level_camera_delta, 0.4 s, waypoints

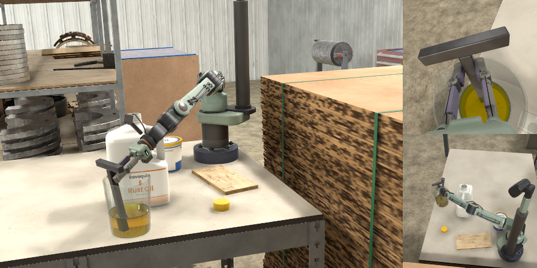R -227 382 1162, -62 50 -61, -70 0 72, 16. Camera 1518, -1 24 97, 100 4 0

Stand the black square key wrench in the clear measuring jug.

R500508499500500500485
